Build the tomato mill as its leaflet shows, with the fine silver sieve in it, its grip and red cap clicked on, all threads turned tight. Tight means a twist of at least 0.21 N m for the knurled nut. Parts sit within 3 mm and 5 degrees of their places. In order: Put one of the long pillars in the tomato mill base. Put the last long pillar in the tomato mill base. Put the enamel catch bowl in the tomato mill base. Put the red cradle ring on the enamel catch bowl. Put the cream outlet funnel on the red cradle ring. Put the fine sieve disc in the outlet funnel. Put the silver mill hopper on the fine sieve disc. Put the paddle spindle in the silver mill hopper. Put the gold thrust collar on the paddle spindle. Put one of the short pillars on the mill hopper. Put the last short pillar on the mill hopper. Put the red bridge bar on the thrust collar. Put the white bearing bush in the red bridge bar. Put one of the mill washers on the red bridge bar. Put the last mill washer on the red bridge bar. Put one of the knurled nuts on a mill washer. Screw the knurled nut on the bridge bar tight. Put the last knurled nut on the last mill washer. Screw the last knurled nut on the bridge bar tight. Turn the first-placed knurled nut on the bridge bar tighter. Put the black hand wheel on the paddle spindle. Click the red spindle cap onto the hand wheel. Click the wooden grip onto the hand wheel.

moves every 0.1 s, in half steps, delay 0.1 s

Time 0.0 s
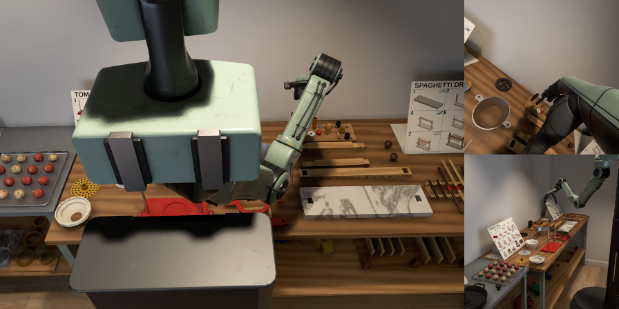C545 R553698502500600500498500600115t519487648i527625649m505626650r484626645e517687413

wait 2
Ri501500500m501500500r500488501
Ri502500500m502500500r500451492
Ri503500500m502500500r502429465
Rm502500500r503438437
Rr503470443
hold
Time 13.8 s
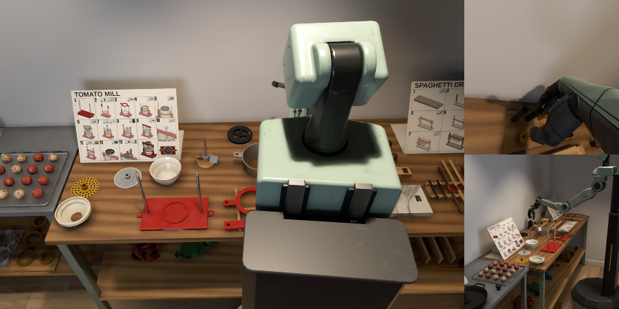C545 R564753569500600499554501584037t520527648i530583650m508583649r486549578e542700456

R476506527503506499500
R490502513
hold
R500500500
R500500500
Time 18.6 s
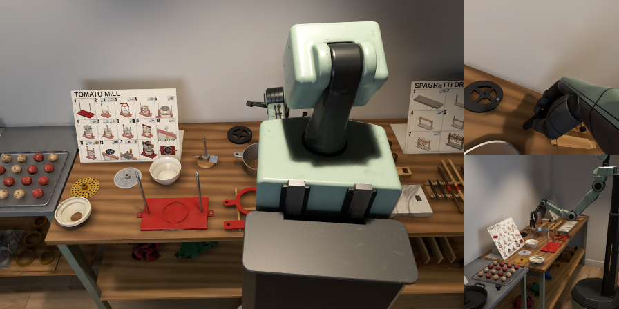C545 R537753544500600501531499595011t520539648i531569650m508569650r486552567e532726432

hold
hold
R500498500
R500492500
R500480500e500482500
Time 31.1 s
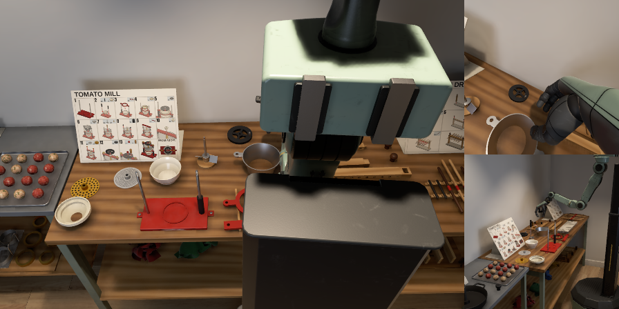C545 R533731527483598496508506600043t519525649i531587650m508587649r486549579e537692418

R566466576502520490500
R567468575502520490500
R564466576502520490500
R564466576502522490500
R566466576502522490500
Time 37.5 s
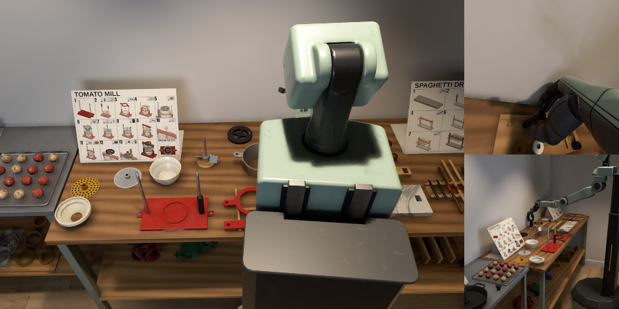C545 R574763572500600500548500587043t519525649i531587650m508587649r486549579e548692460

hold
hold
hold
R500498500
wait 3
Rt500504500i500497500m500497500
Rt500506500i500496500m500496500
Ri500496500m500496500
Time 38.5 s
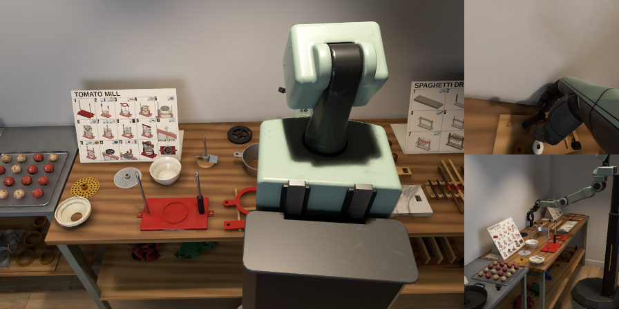C545 R574763572500600500548500587038t519528649i531585650m508585649r486549579e548692460

Rt500505500i500496500m500496500
Rt500504500i500496500m500496500
Rt500504500i500496500m500496500
Rt500504500i500496500m500496500
Rt500504500i500496500m500496500
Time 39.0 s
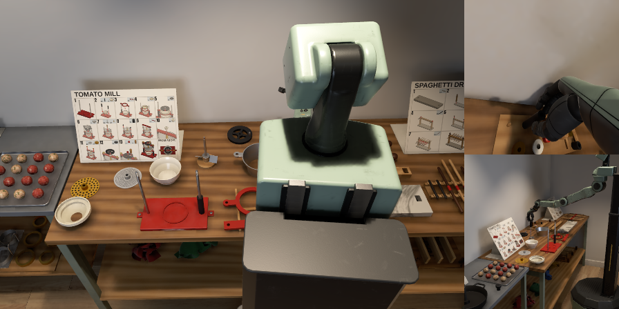C545 R574763572500600500548500587025t520535649i531579650m508579649r486549579e548692460

Rt500504500i500496500m500496500
Rt500505500i500496500m500496500
Rt500505500i500496500m500496500
Rt500505500i500495500m500496500
Rt500500499i499500500m500496500
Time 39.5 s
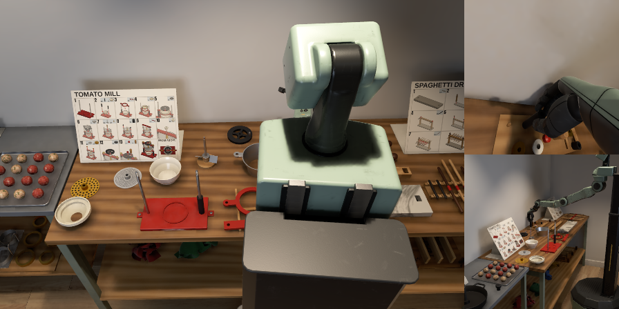C545 R574762572500600500548500587014t520540649i531574650m508573650r486549579e548692460

Rt500499499m500499500
Rt500507498i499497499m500499499
Rt501512497i500494498m500498498r500500497
Rt500510498i500495499m500498499
Ri500495499m500497499r500500496
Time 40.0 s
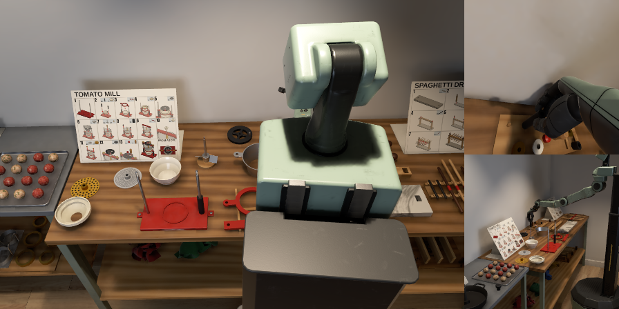C545 R574763572500600500548500587012t520542648i531573650m508573649r486549577e548692460

R498490499t500508498i499495499m500496499r500500497
R496474499r500500497
R487464490500498500500r500500497
R472464478500494500500t501509498r500501497
R464466472500494500500t501510497i499494498r500501497
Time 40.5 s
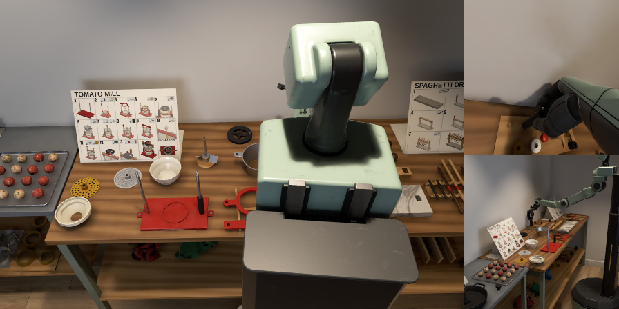C545 R570756570500600500547500588012t519541649i531573650m508572650r486549572e546699456

R457468468499492502500t501512497m500495498r500501497
R445474460497490501500i499493498r500501497
R437478453498490499500r500501497
R427482445498488499500t501512496r500501498
R419488439497486501500r500501499
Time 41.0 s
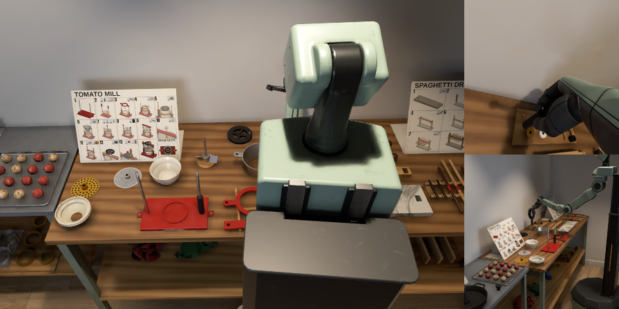C545 R555748559501600501539499592011t519542649i531573650m508572650r486551568e539714446

R415496438497484501500
R418504441497484501500
R433508451497488501500
R453508466497492501500
R475506481
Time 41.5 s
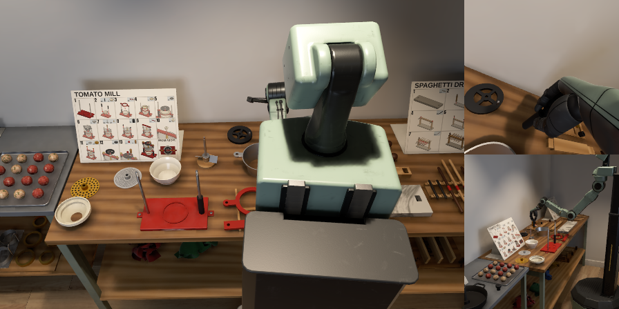C545 R535749544500600501527499596011t520542648i531573650m508572650r486551568e532724434

hold
R500500500
hold
hold
R500492500e500494500
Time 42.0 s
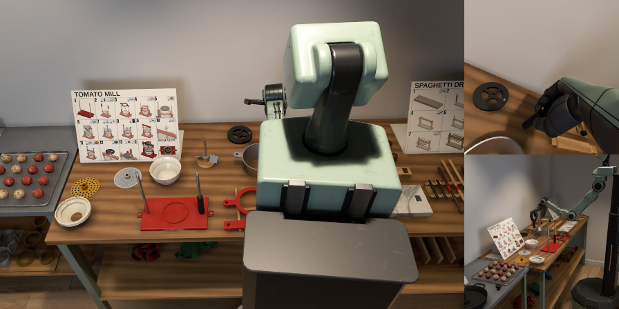C545 R534749544500600500527500596011t520542648i531573650m508572650r486551568e532725434

R500478500e500480500
R500464500t502511497m499494498e500466500
R500452500e501458503
R500450500e501458503
R500456500e500460500
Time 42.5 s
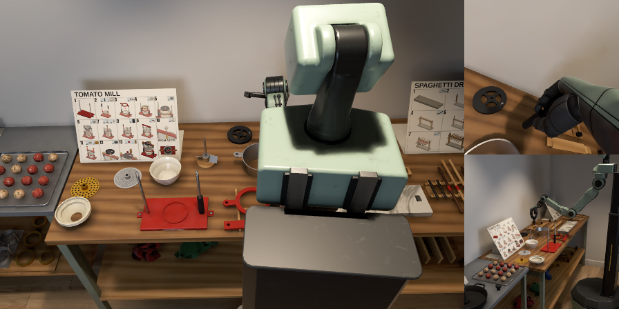C545 R534738544500600500527500596011t520542649i531573650m508572650r486551568e532716435

R500462500e501462498
R500462500e501462498
R500462500e501462498
R500462500e501462498
R500464500e501462498
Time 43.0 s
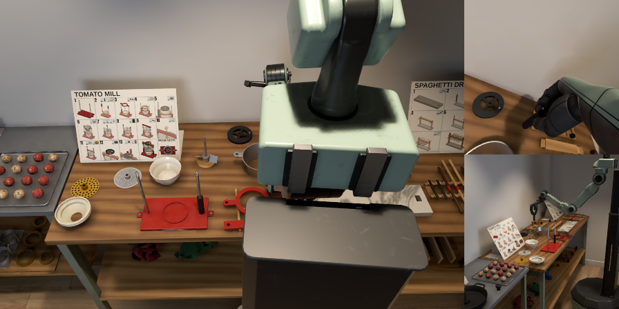C545 R534728544500600500527500596011t520542649i531573650m508571650r486551568e532705435

R500472500e500464496
R500486500e500478494
hold
hold
Rt500512497
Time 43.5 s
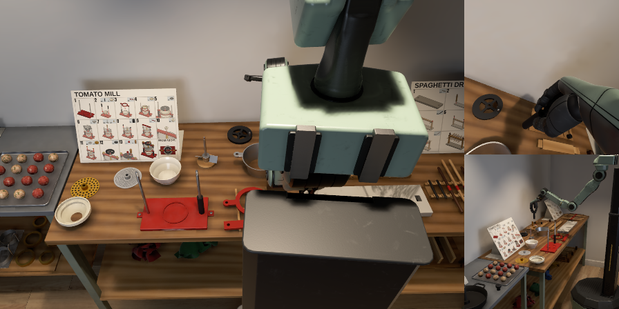C545 R534724544500600500527500596011t520542649i531573650m508571650r486551568e532700434

hold
R499498497
R484494487500496500500
R464490472500492500500
R443486455500490500500t500510497m500495498
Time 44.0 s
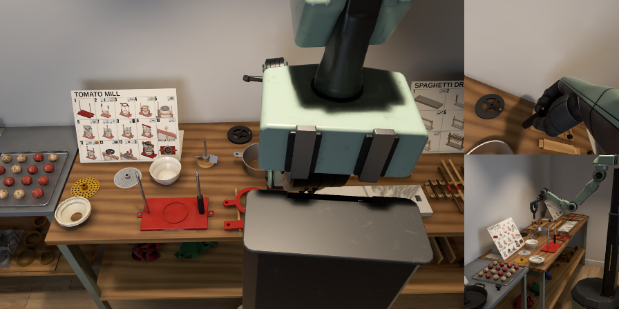C545 R531723541500600500524500597011t520542649i531573650m508572650r486551568e530701432

R426482444500488500500t500508497i499495498m500496498
R421480440500486500500t500509497i499494498
R419480439500486500500t500511497m500495498
R419480439497486501500t500512496
R421482440497484501500
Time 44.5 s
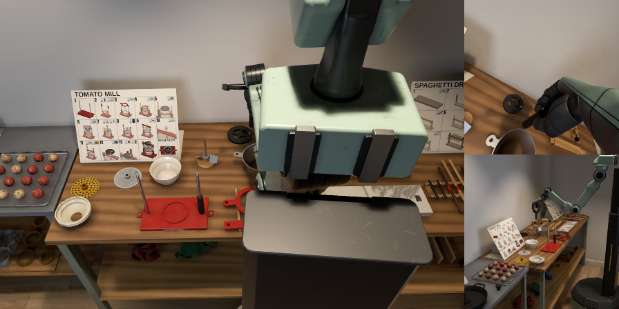C545 R509718525500600501512499599011t519542649i531572650m508572650r486551568e523707422

R420482442497484501500m500495497
R419480439497486501500
R419478439498486499500
R419480439498484499500
R419480439497484501500
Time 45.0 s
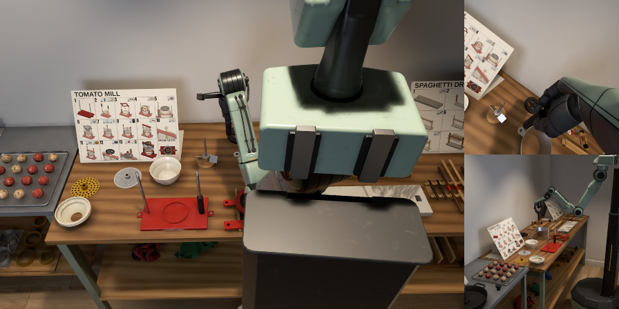C545 R486712508500600501497499600011t519542648i531572650m508572649r486551568e515710415

R419480439497486501500
R418480441499486502500
R418482441499486502500
R421480440498486499500
R421480440498484499500
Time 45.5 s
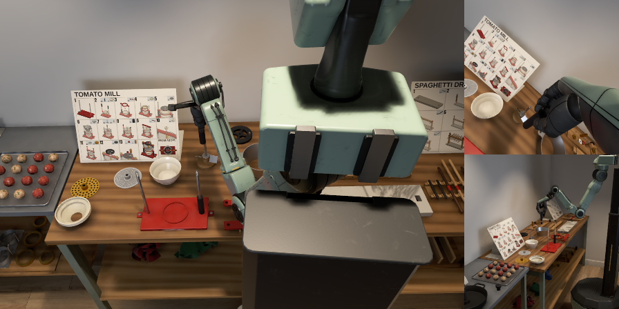C545 R464707491500600501484499599011t519542648i531572650m508572649r486551568e507710410

R419480439497484501500
R421480440499486502500
R421480440499486502500
R421480440498486499500
R421480440498486499500
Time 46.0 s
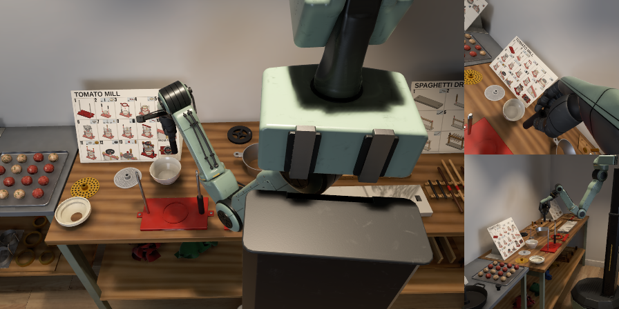C545 R441701474501600501470500596011t519542648i531572650m508572649r486551568e496708406

R418480441499486502500
R421482440499486502500
R424480441499486502500t501511497i498493498
R440484452500488500500
R457488468500492500500
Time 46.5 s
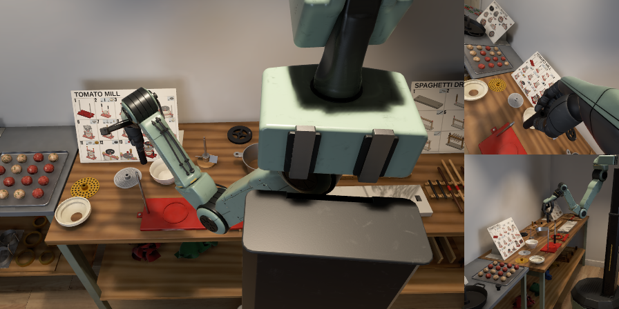C545 R420696459501600501458499591011t519542648i531572650m508572649r486551568e484704402

R476494484499496502500
R491498494497498501500
hold
hold
hold
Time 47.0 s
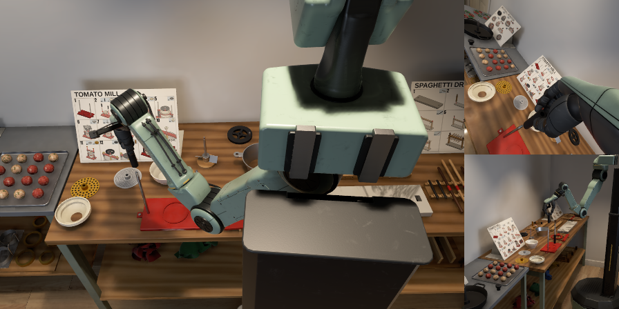C545 R417696456500600500457500590011t519542649i531572650m508572649r486551568e482703402

hold
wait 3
R497518501
R496536500
R496538500
R496530500
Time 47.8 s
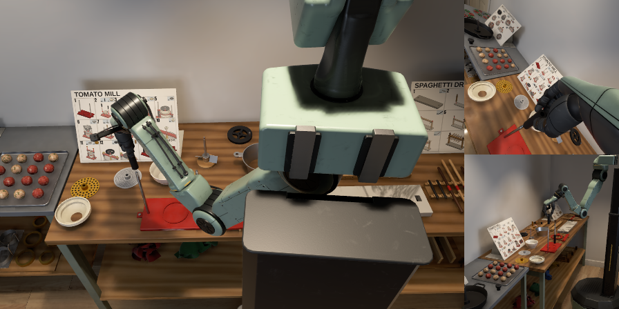C545 R416701457500600500457500590011t519541649i531572650m508572649r486551568e485705400

R498522499
R500516500
hold
hold
hold
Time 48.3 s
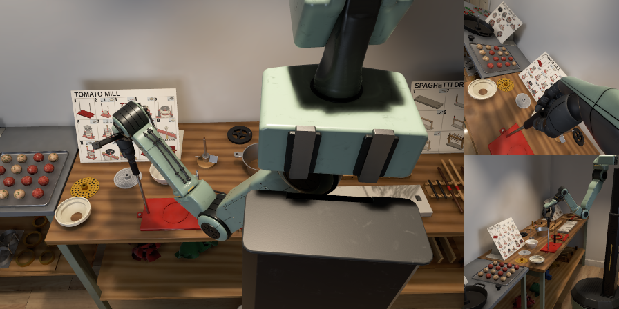C545 R416705457500600500457500590011t519541649i531572650m508572649r486551568e487706399

R502514501t501509498i499494498m500497499
R504532501t501507498i499495498
R504546501t501506499i499496499m500498500
R504556501501500503500
R504568501499500508500t501505499i499497499m500499500r500500501
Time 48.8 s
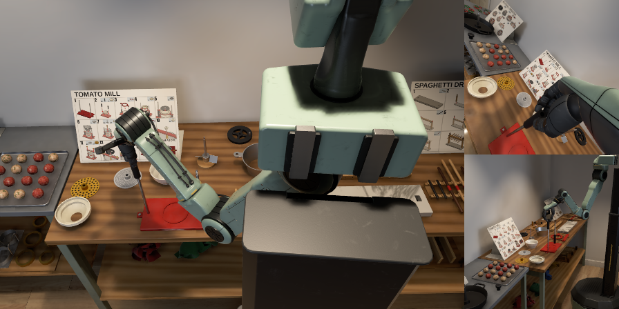C545 R416713457500600500456500590012t519541649i531572650m508572649r486551568e492710396

R504578501494500515500r500499502
R506578502489500521500i500497499
R507570503486500529500r500499502
R507568503485500533500t500504499r500499502
R506570502485500533500
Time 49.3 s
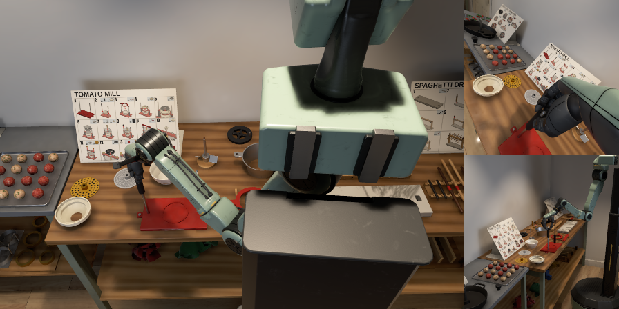C545 R417733458481598491456500590013t519541649i531572650m508572649r486550570e508716390

R504580501490500524500r500500502
R502586501494500515500i499498499
R502582501497502507500r500500501
R500572500
R500552500
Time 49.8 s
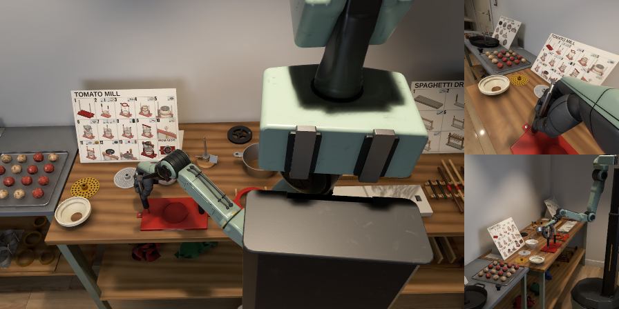C545 R417755458466593484457500590013t519540649i531573650m508573649r486550572e517719385

R500530500
R500514500
hold
hold
Rt501503499i500498500m500499500
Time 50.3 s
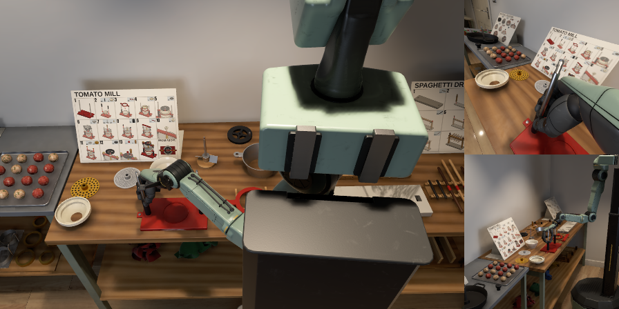C545 R417761458466593484457500590014t519540649i531573650m508573649r486550572e517719385

Rt500501500i500499500
Rt500499500i500501500m500501500
hold
Rt500499500i500501500m500502500
Rt500499500i500501500m500502500
Rt500497500i500504500m500504500
Rt500493500i500507500m500507500r500499502
Rt501490499i500510500m500510500r500499505
Rt501489499i500511500m500511500r500499506
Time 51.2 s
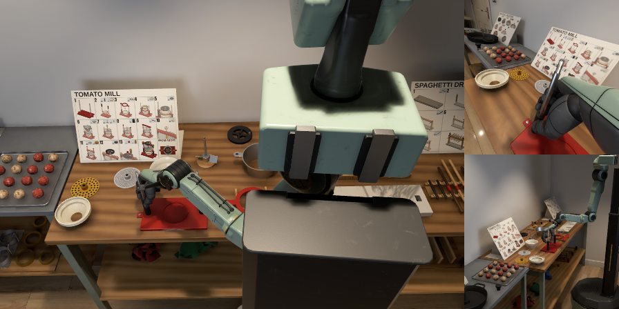C545 R417761458466593484457500590029t519532649i531580650m508581649r486549574e517719385

Ri500507500m500507500
Rt500496500i500503500m500502500r500500503
Rt500499500
hold
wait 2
R520494510t500503500i500497500m500498500
